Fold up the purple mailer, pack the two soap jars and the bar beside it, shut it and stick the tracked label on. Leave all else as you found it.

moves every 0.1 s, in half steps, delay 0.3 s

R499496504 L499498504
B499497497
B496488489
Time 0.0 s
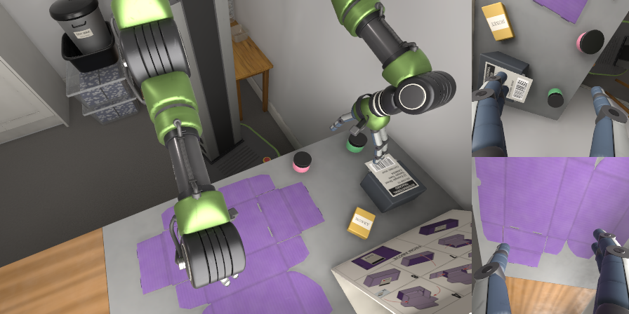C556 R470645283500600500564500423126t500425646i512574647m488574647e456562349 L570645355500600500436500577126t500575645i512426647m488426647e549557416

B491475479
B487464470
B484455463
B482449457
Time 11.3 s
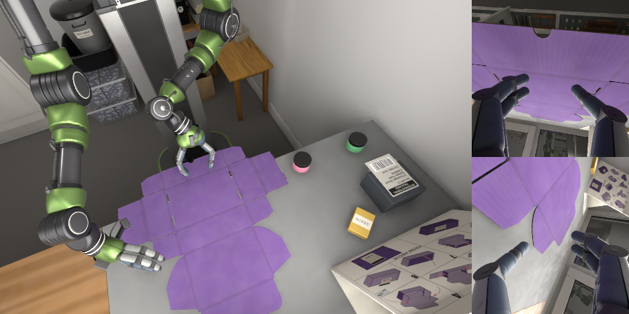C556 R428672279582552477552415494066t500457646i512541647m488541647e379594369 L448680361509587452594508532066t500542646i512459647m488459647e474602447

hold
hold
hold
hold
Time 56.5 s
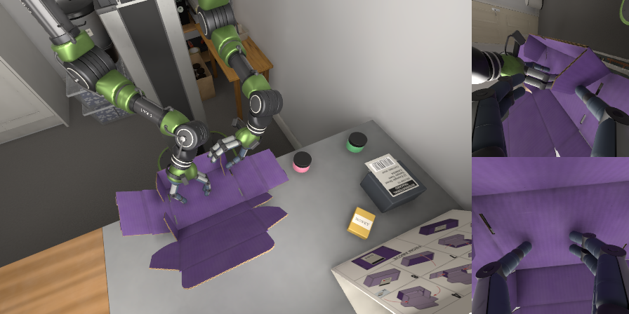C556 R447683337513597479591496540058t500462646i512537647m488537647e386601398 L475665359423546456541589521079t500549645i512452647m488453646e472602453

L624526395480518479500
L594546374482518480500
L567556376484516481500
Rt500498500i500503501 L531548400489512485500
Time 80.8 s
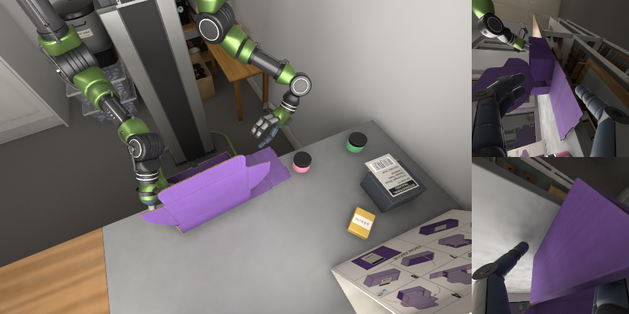C556 R433683324535591479558496581068t500457645i512542646m488542646e369602410 L503673387428525435519597515079t500549645i512453646m488453646e470602451

L472490323481536445500
L456492330483534446500
L435492366490520461500
L415498416500500485500
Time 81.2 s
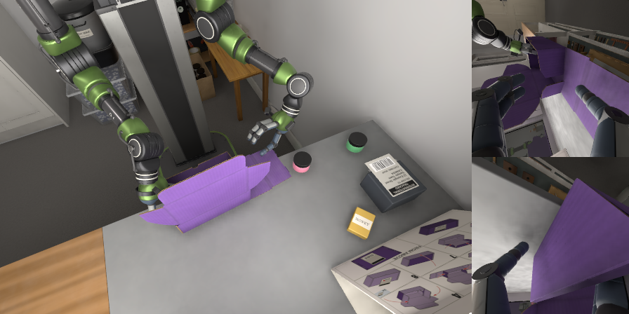C556 R433683324535591479558496581068t500457645i512542647m488542646e369602410 L501668369426536443540591505079t500549645i512453646m488453646e471602451

L405510451510482502500
L408520461513470510500
L420522453511462504500
Ri500502501 L435522442504460495500
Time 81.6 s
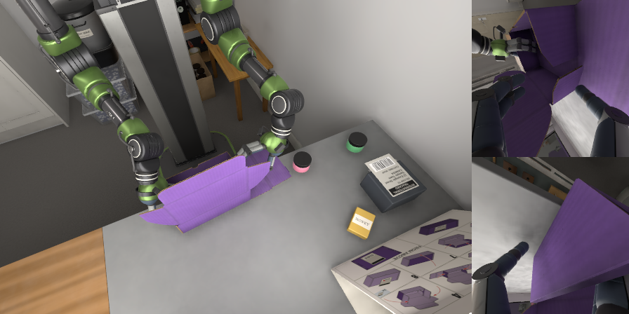C556 R433683324535591479558496581068t500457645i512542647m488542646e369602410 L488668348429548448556583499079t500549645i512453646m488453646e475602448

L450518437501460487500
L465512436500462485500
L478506448499468487500
L487502467
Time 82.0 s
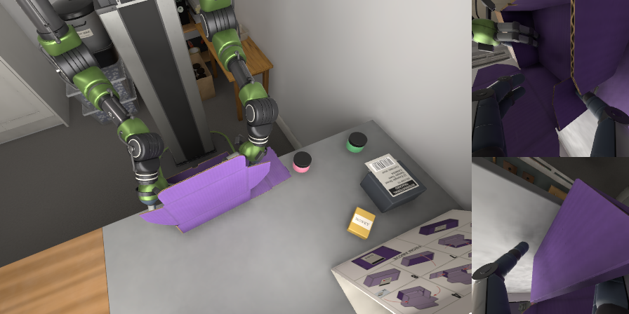C556 R433683324535591479558496581068t500457645i512542647m488542646e369602410 L477672339442551437556582515079t500549645i512453646m488453646e474602450

L502500501499500502500
L517496539500522511500t500499500
L534490565500538517500
L551480577499546519500
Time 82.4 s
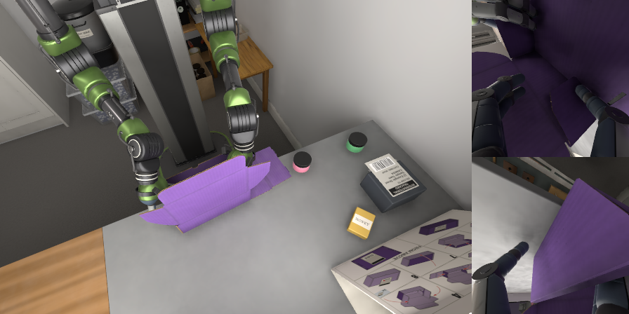C556 R433683324535591479558496581068t500457645i512542647m488542646e369602410 L474672333453554430558579522079t500549645i512453646m488453646e475602449

L565474569495546513500
L571474554489538500500
L574482553490524498500
L577488565495506507500
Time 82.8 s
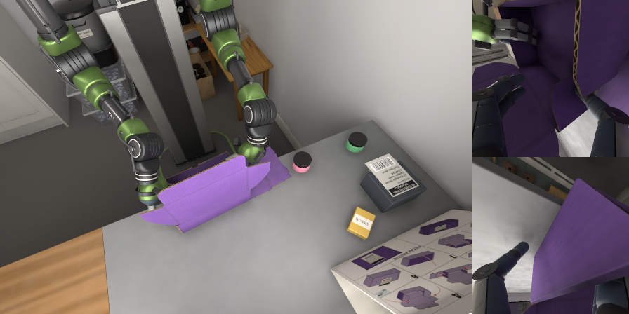C556 R433683324535591479558496581068t500457645i512542647m488542646e369602410 L481670344434548442554584509079t500549645i512453646m488453646e474602449

L579494594501490520500
L574498629504478532500
L556504656507472537500
L528514673509470542500
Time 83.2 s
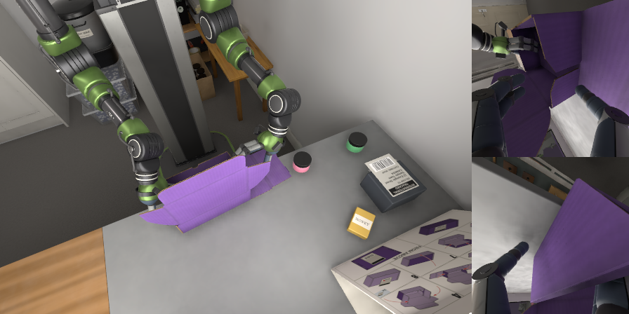C556 R433683324535591479558496581068t500457645i512542647m488542646e369602410 L494667355428544446551586502079t500549645i512453646m488453646e474602449

L509536656508470540500
L506564614507474537500
Ri500502501 L509570568506480528500
L509550532
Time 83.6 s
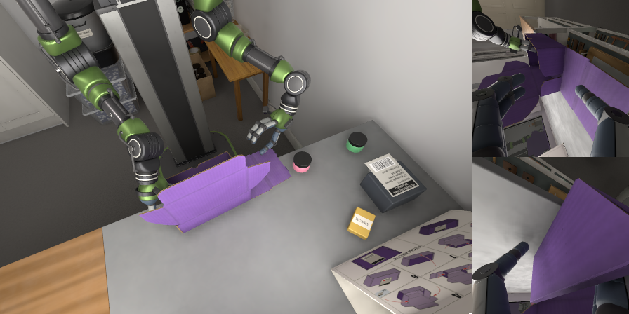C556 R433683324535591479558496581068t500457645i512542647m488542646e369602410 L502669381430531436530595512079t500549645i512453646m488453646e467602453

hold
L500508504
hold
hold
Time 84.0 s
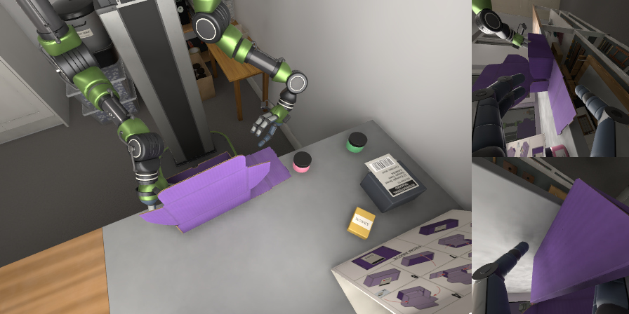C556 R433683324535591479558496581068t500457645i512542646m488542646e369602410 L503677389432523430517597516079t500549645i512453646m488453646e469602451

R499514504 L517512457t500503500i500497500m500497500
R499516504 L533520416t500504500i500496500m500496500
L537514403t500505500i500495500m500495500
Ri500503502 L526500420
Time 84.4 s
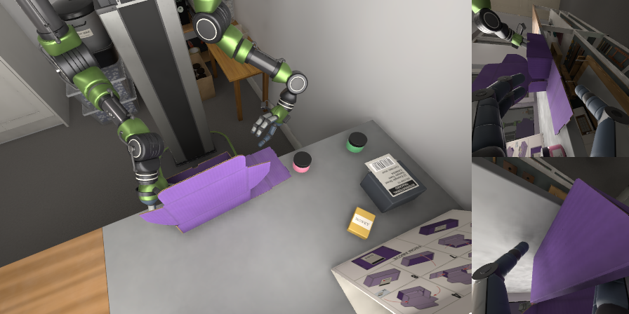C556 R433683324535591479558496581068t500457645i512542646m488542646e369602410 L504678388432524430517597517080t500549645i512452646m488452647e471602450

L514480449t500504500i500496500m500496500
R497516503 L503466475t500504500i500496500m500496500
L494452500t500504500i500495500m500496500
L483446515500502500500t500503500i500496500m500496500
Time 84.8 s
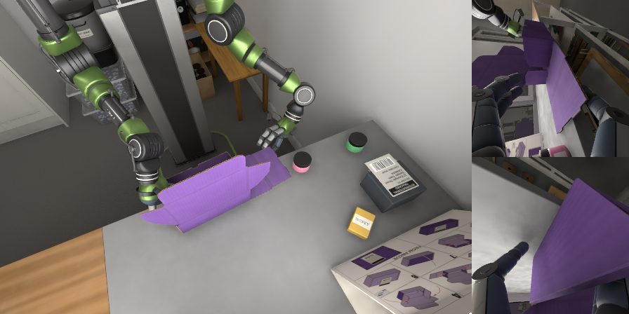C556 R433683324535591480558496581068t500457645i512542646m488542646e369602410 L508679374432524431517597517090t500554645i512448647m488447647e480602445

L473438515499506502500t500504500i500496500m500496500
L465432506497510503500t500504500i500496500m500496500
L465432486492512503500t500506500i500495500m500495500
Ri500504503 L465434469488514502500t500505500i500496500m500496500
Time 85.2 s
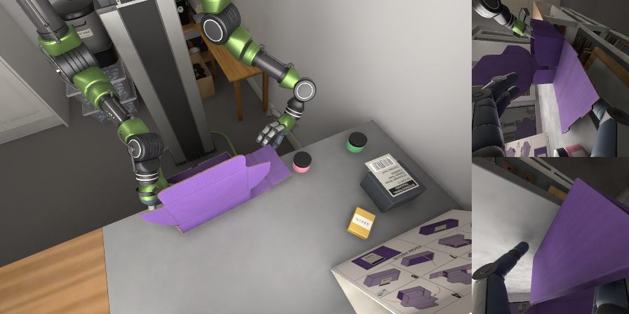C556 R433683324535591480558496581068t500457645i512542646m488542646e369602410 L507672375432524431517597517098t500558645i512443647m488443647e476602447

L465442458484518502500t500505500i500496500m500496500
L467448454480520503500
L463460457476524506500
Ri500505502 L460474460473526509500t500498501
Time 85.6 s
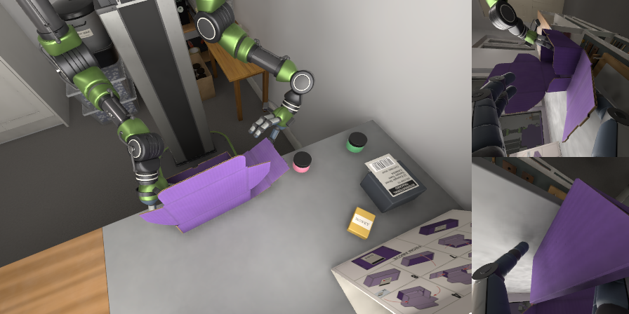C556 R433683324535591480558496581067t500457645i512542646m488542646e369602410 L501660372426520435518598511113t500568645i512437647m488438647e471602451

L458488464473528513500t500497501
L460500465475528520500t500498501i500502500m500502500
L467508470480524524500t500492502i500505501m500504501
Ri500506502 L472516474484518524500m500504501
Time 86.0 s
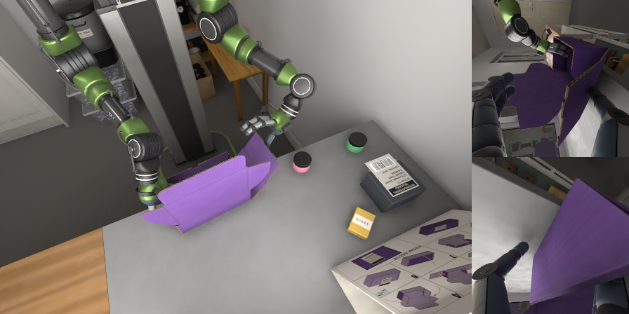C556 R433683324535591480558496581067t500457645i512542647m488542646e369602410 L495655366418511443515599497116t500569645i512436647m488436647e474602449

L478528480491512516500t500493502i500504501m500504501
L483538483498508506500t500495500i500504500m500504500
L486542486502504494500t500496500i500504500m500504500
Ri500506502 L488538487509502484500t500495500i500505500m500505500
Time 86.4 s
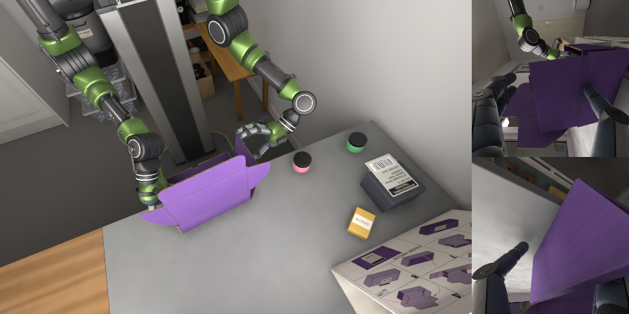C556 R433683324535591480558496581068t500457645i512542647m488542646e369602410 L489656361411493455500599484104t500561647i512440648m488440648e483601441

L486524488512498475500t500494500i500506500m500506500
L483512489518496466500t500493500i500507500m500507500
L480504490520494461500t500494500i500512501
L478502489522494457500t500493500i500512501m500511501
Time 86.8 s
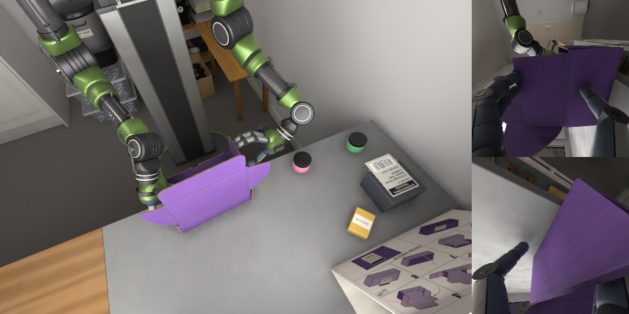C556 R433683324535591480558496581068t500457645i512542647m488542646e369602410 L487662359410500456506599487095t500554647i512440647m488444647e484601439

Ri500507501 L477500488519492454500t500491499i500511500m500510500
L475502488516492450500t500505498i500498499m500498499
L476506490513490451500
Ri500506502 L478508491510490452500t500505499i500498499m500497499
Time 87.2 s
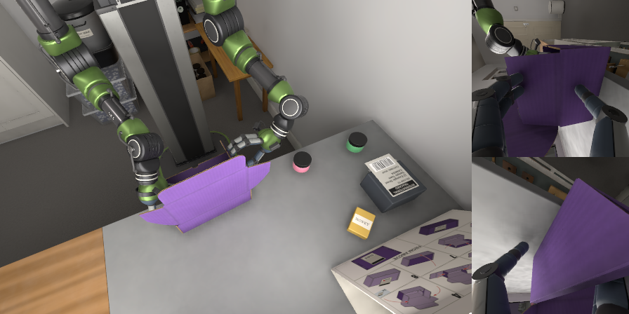C556 R433683324535591480558496581068t500457645i512542647m488542646e369602410 L484664358413522455526597497079t500547647i512450647m488452648e478602444

L480510492509490456500
L483512493507490455500t500495500i500504500m500504500
L487516495506490457500m500502500
L488516497506490459500t500489500i500510501m500508500
